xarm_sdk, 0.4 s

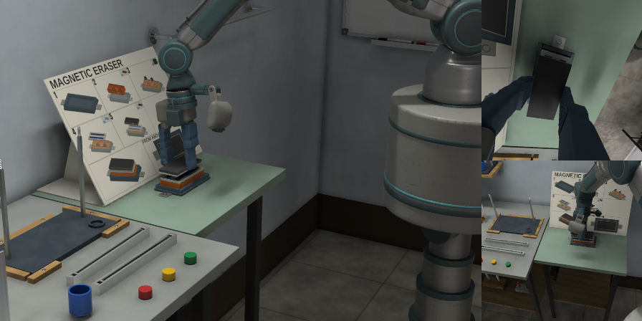R 376 517 59, -13 -5 -99, -92 -36 14, 49. Camera -1016 1556 691, 71 -61 -34, -65 -76 2
arm.set_servo_cartesian([375.7, 516.8, 58.9, 171.9, 0.4, -68.4])
arm.set_gripper_position(459)

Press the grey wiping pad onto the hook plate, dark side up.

arm.set_servo_cartesian([377.8, 509.8, 52.8, 171.8, -0.4, -67.8])
arm.set_gripper_position(392)
